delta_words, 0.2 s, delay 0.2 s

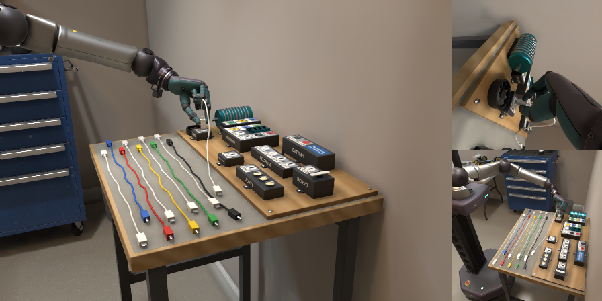R -69 310 1104, 28 68 -68, 95 -9 30, 2, tips 15 34 125, 16 57 126, 7 45 62, -10 43 56, -22 42 51. Base. Camera 1190, -1 34 94, 100 2 0

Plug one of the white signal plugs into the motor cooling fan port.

R right 1 down 7 near 3 tipaway 2 ccw 2 close 2t505524491i505475489m500500501r500500499l500500500 B500500500
